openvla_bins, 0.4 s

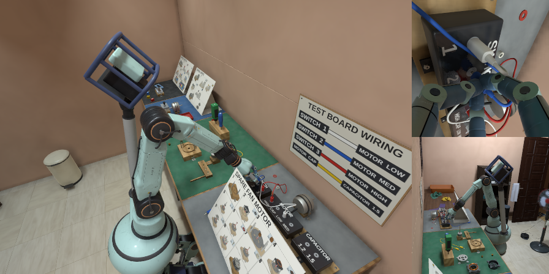R 250 213 1048, 69 62 37, 71 -50 -49, 1, tips 0 -5 144, 10 1 146, -10 1 146. Base. Camera 899, -9 -80 -59

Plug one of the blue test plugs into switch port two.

128 128 128 128 128 128 36 128 111 133 148 139 137 109 137 136 128 128 128
